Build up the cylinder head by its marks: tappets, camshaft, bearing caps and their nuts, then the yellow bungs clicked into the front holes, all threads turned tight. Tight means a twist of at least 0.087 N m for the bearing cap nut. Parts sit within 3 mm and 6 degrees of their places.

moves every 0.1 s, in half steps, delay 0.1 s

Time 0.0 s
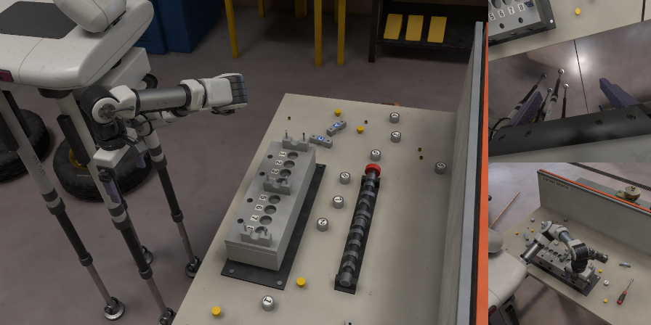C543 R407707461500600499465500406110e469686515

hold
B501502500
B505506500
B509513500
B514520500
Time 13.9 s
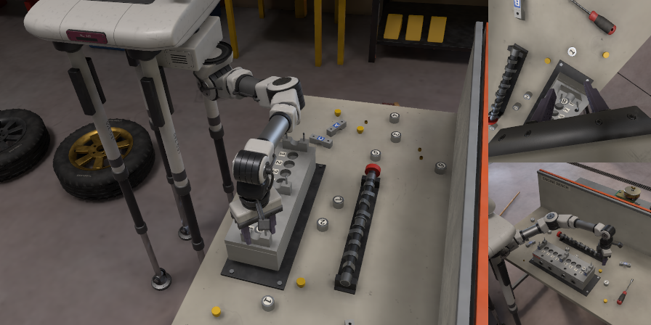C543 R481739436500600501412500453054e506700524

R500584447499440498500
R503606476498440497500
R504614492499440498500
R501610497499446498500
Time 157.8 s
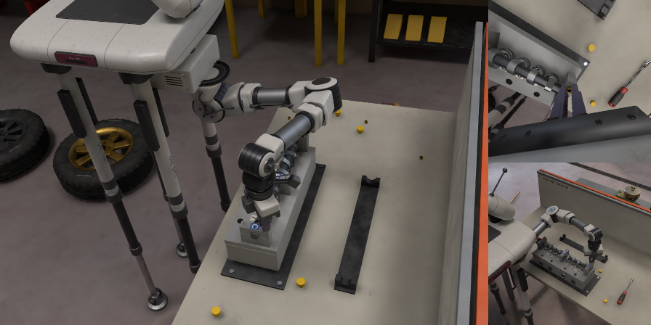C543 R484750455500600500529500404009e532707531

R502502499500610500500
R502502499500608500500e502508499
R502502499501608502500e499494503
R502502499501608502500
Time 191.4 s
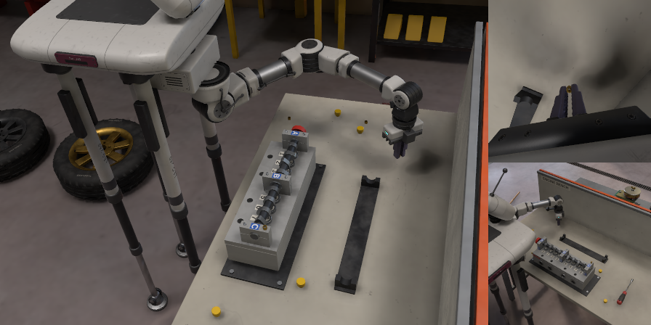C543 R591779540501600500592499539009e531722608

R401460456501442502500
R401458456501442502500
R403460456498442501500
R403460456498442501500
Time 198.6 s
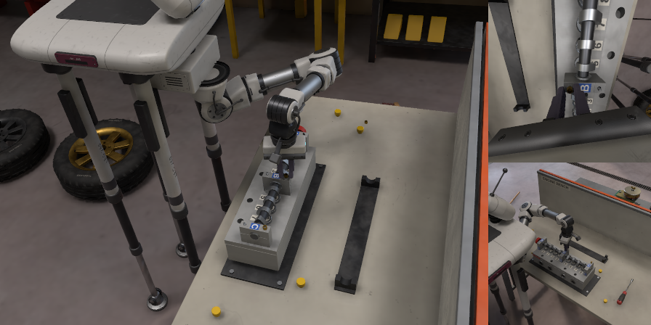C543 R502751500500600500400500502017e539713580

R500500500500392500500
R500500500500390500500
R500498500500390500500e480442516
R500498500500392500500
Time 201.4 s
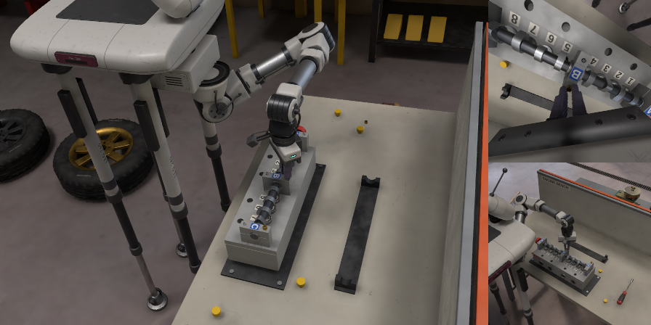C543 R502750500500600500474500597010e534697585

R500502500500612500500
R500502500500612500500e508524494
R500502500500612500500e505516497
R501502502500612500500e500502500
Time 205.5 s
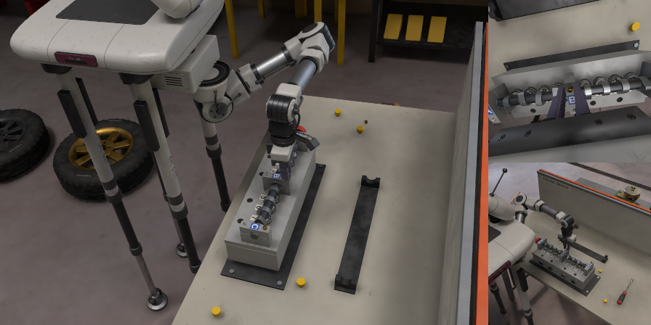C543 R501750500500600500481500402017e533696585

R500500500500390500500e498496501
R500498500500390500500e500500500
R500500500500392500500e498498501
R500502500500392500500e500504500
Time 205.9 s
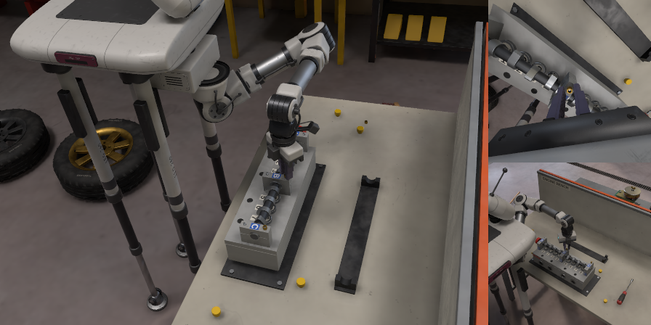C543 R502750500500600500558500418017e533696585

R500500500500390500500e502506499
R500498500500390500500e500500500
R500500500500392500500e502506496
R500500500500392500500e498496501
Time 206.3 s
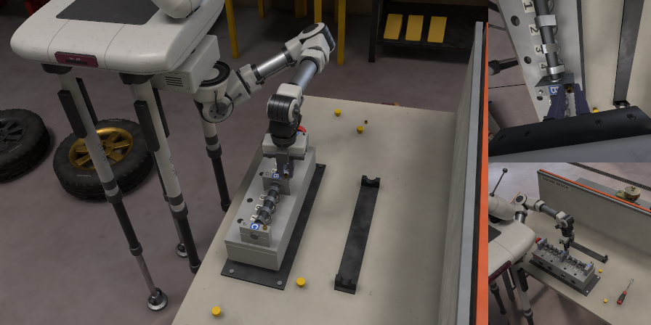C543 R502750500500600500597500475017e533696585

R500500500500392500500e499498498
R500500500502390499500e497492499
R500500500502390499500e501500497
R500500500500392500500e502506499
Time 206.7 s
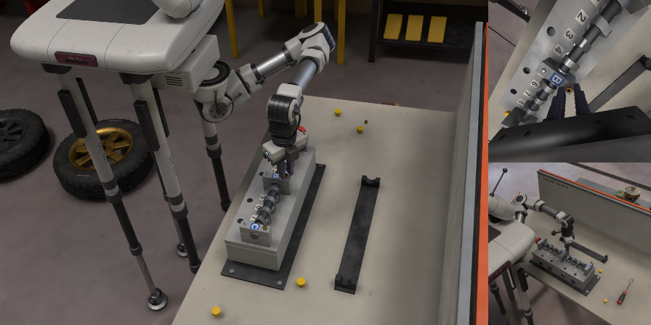C543 R502750500500600500579500561017e533696585

R500500500500392500500e501502502
R500500500500390500500e502506499
R500500500502390499500e497494499
R500500500500398500483e500502500
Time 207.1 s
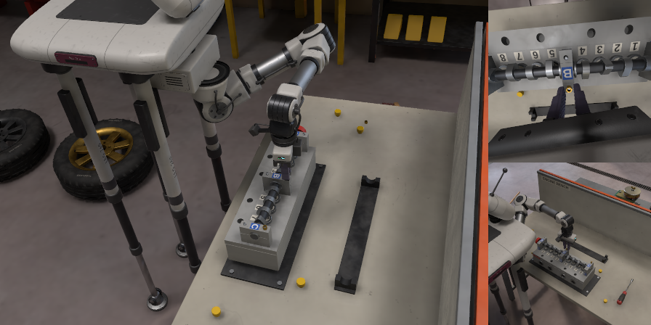C543 R502750500500600500521500598017e534696585

R500500500500436500500e503510498
R500500500500484500500
R500500500500542500500
R500500500500586500500
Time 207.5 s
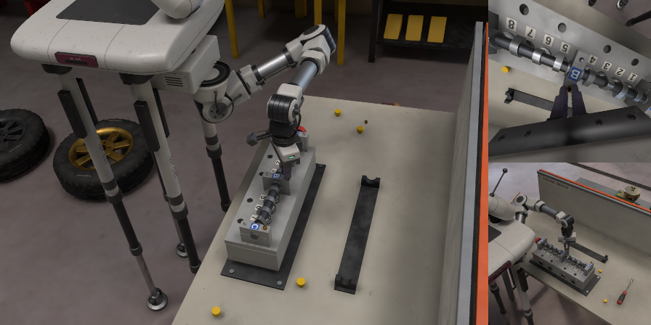C543 R502750500500600500478500598009e534697585

R500500500500606500500e519552482
R500500500500610500500
R500500500500608500500e507518496
R500500500500608500500e502504499
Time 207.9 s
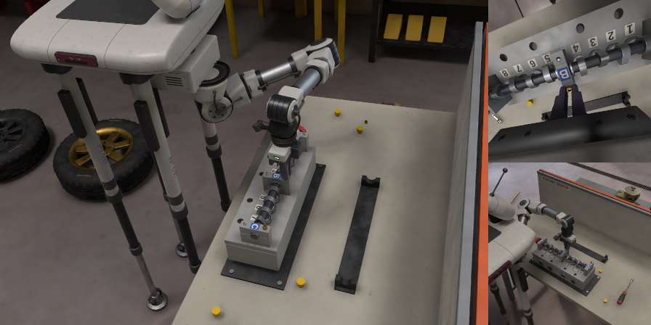C543 R502750500500600500552500585009e538707582

R501500502500610500500e498496501
R501502502500610500500e501502502
R501502502500608500500e499498503
R501502502500608500500e496490505
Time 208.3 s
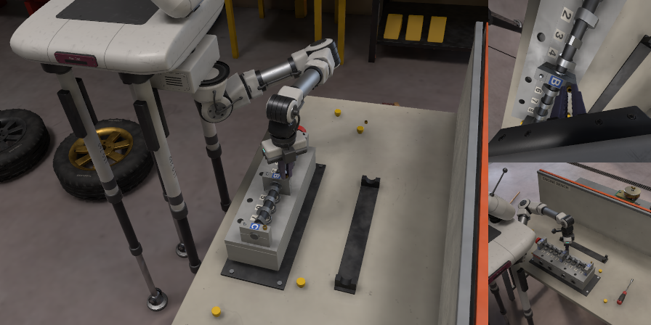C543 R501750499500600500595500531009e538707582

R501502502500608500500e499496506
R502502503500610500500e498496504
R504502502500610500500e500504500
R504502502500608500500e498498501
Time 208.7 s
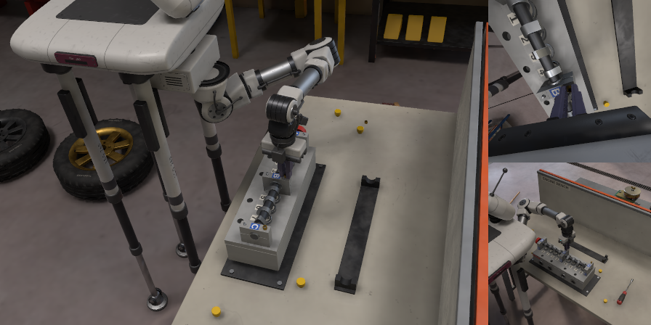C543 R501750499500600499583500444009e537706582

R504502502502608499500e502502499
R504502502502608499500e501500497
R506502501500610500500e500502500
R504502499500610500500e499496503
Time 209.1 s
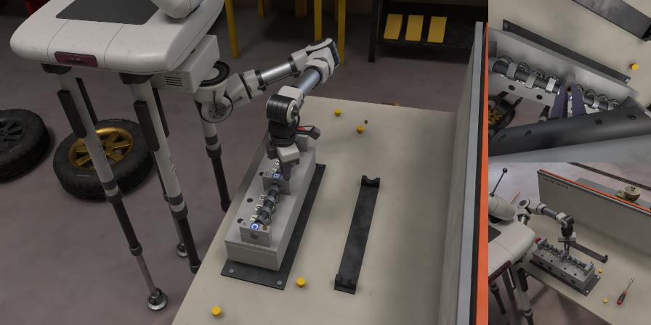C543 R501750500500600500527500404009e538707582

R504502499499608498500e500502500
R504502499499608498500e499498503
R504502499499608498500e500500500
R504502499499608498500e497490502
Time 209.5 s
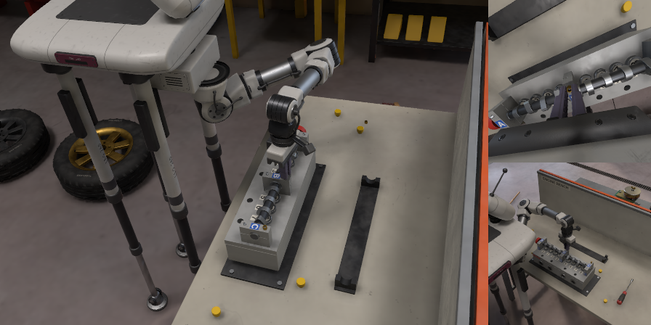C543 R501750500499600500441500419009e538707582

R504502499499610498500e500502500
R503502498500610500500
R503502498500608500500
R503502498498600501510
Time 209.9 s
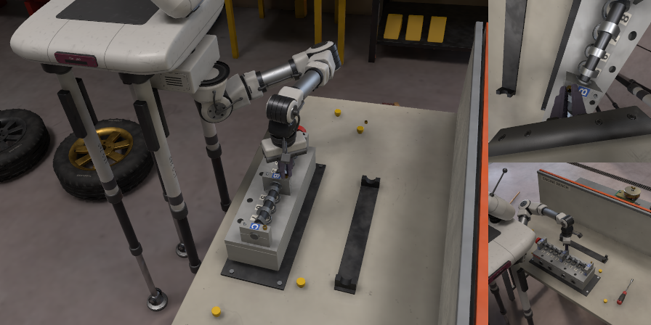C543 R501750500500600501401500487009e538709581

R503502498497564499508
R503502498497524499500
R502502499500504500500
hold
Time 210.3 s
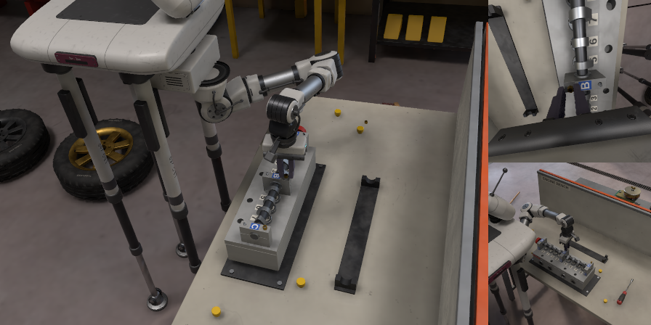C543 R502751500500600500403500526017e540716579

hold
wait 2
R500500500500456500500
R500500500500410500500
R498500501500392500500e486446519
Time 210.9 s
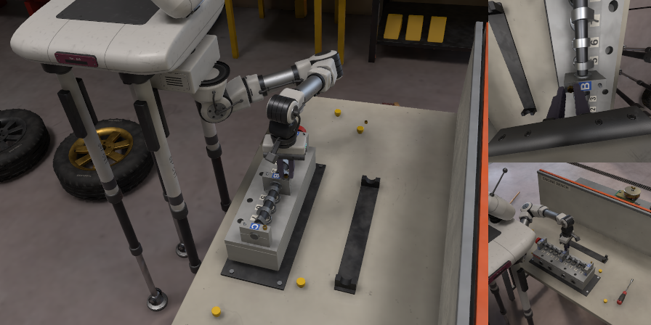C543 R502751500500600500401500514017e539715579

R497500499500392500500
R500498500500392500500
R500498500500390500500
R500500500500390500500
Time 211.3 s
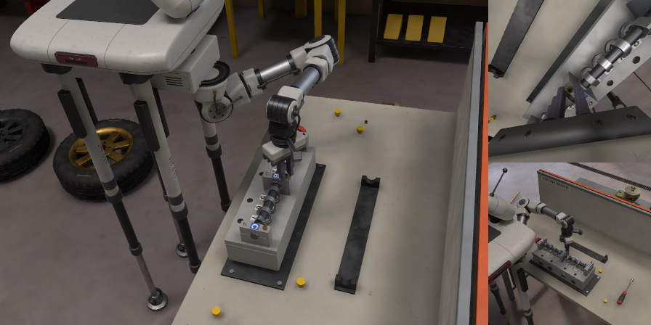C543 R501751500500600500415500447017e536703583

R500500500500392500500e487468509
R500500500500392500500e492482506
R500500500500390500500e498496501
R500500500500390500500e498494501
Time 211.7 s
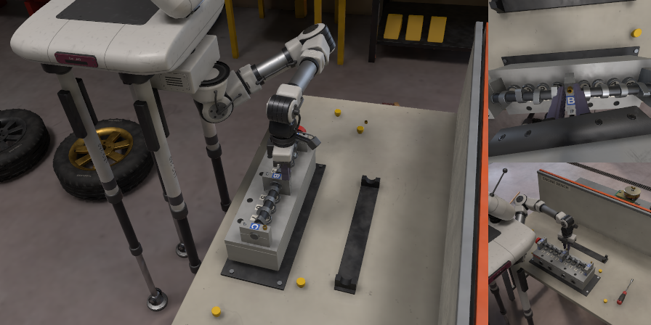C543 R501751500500600500490500401017e533696585

R500500500500392500500e502504499
R500500500500392500500e500502500
R500500500500392500500e502506499
R500500500502390499500e503506498
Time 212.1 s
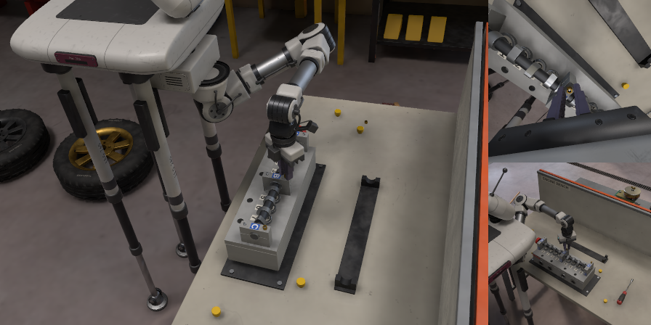C543 R501751500500600500565500424017e534696585

R500500500500390500500e500500500
R502500499500392500500e498496501
R500500500500392500500e497492502
R500500500500390500500e502506499
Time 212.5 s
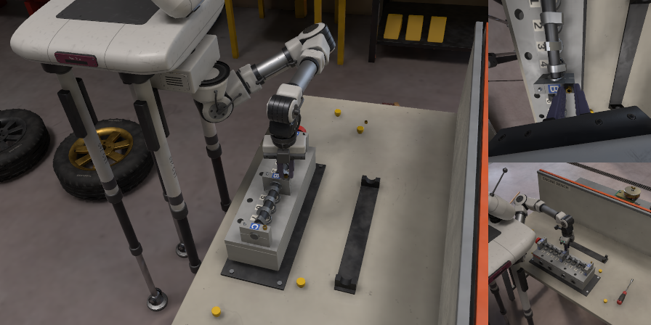C543 R502750500500600500600500494017e534696585

R500500500502390499500e502502499
R500500500502392499500e502502499
R500500500500392500500e497492502
R500500500500392500500e498496504
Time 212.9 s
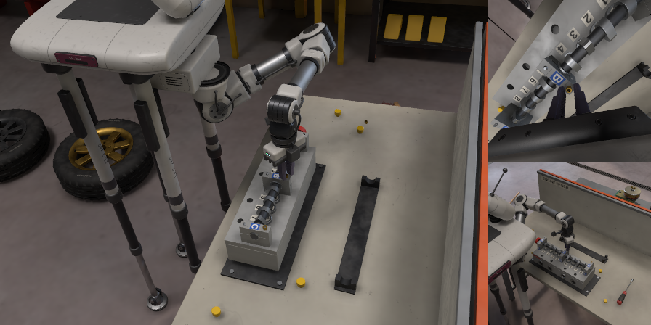C543 R502751500500600500573500568017e534696585

R500500500500390500500e500502500
R500500500500390500500e500500500
R500500500502398499483e505508497
R500500500502436499500e508514497
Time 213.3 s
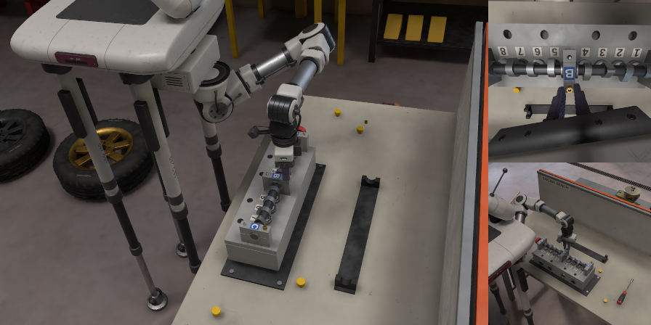C543 R502751500500600500512500599017e533696585

R500500500500484500500
R500500500500542500500
R500500500500586500500
R500500500500606500500e519554485
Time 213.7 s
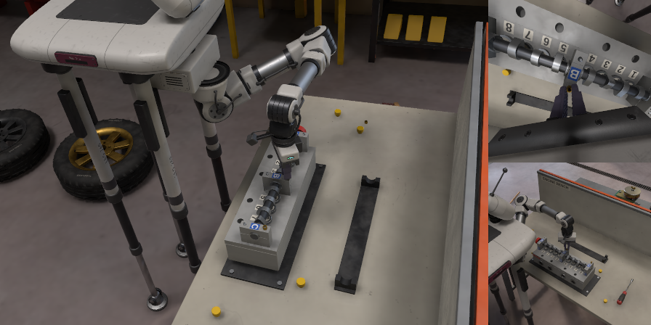C543 R502751500500600500487500599009e535699584

R500500500500608500500e516546487
R500500500498608501500e505518497
R500500500498608501500e501506502
R501500502500610500500e499500498
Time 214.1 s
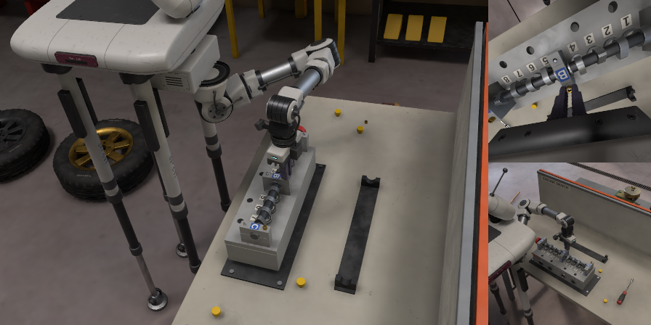C543 R502751500500600500553500585009e538707582

R501500502500610500500e500502500
R501500502500608500500e499498503
R501500502500608500500e498492504
R502502503500608500500e498496504
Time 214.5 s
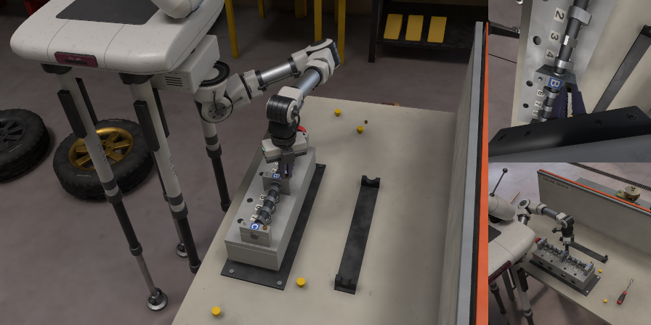C543 R501751499500600500599500511009e538707582

R502502503500608500500e498496504
R504502502502610499500e501502497
R504502502502610499500e500498500
R504502502500608500500e500502500
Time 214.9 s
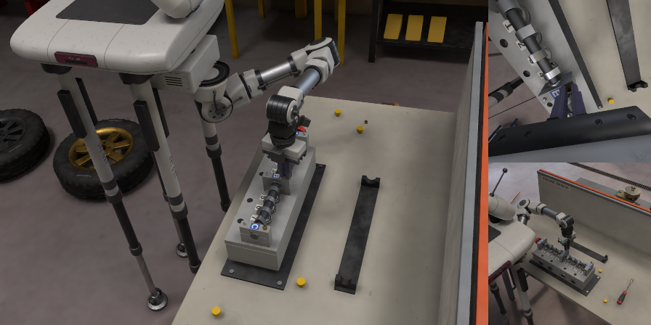C543 R501751499500600499583500444009e538707582

R504502502500608500500e498498501
R506502501502608499500e501500502
R506502501502608499500e499494503
R506502501499608498500e500502500
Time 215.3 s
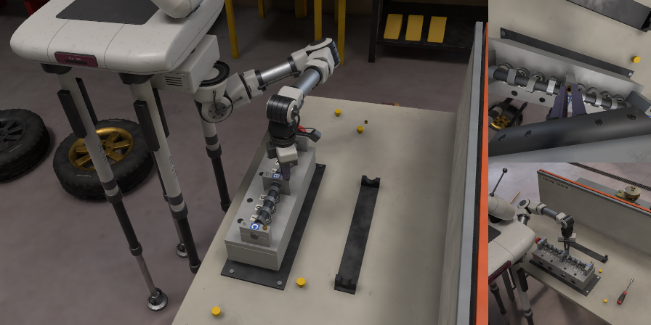C543 R501751500499600500507500400009e538707582

R504502499499608498500e499498498
R504502499499610498500e500502500
R504502499500610500500e498496501
R504502499500608500500e500502500
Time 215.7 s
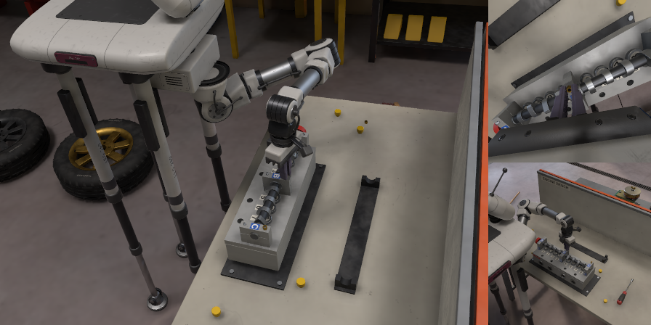C543 R501751500500600500433500426009e538707582

R503502498499608498500
R503502498499608498500
R503502498498602501510
R503502498498564501508
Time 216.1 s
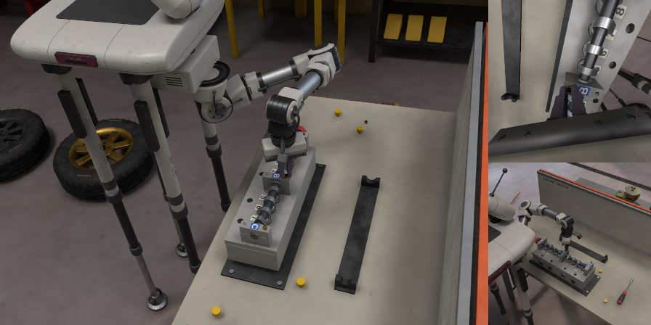C543 R501751500500600501400500497009e539712580

R503502498500524500500
hold
hold
hold
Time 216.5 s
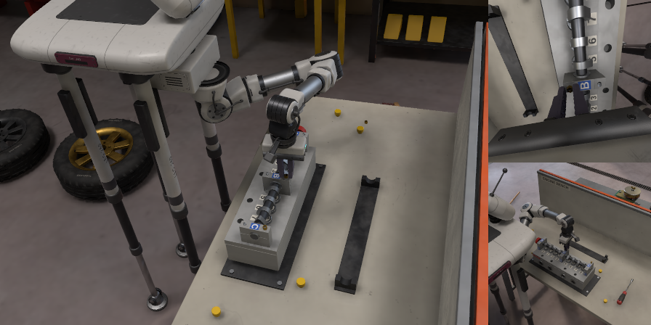C543 R502751500500600501403500526017e540716579

hold
hold
hold
R500500500499456498500e495474511
R498500501499410498500
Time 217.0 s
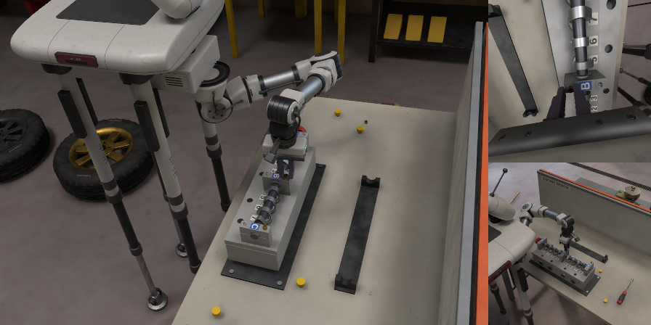C543 R502751500500600500403500522017e540716579

R498498501500392500500
R500500500500392500500
R502500499500392500500
R500500500500390500500e482448517
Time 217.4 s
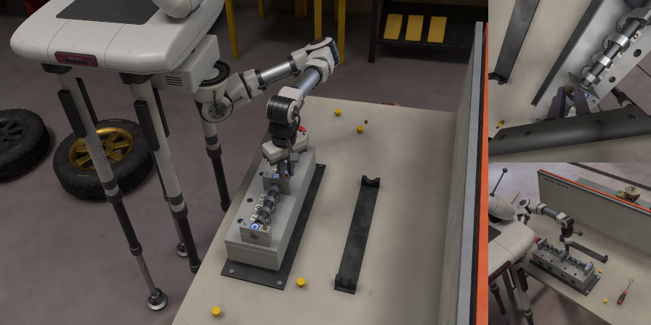C543 R502751500500600500415501447017e537706582

R500500500500390500500
R500500500500392500500e487466509
R500498500500392500500e493484504
R500500500500390500500e501504502
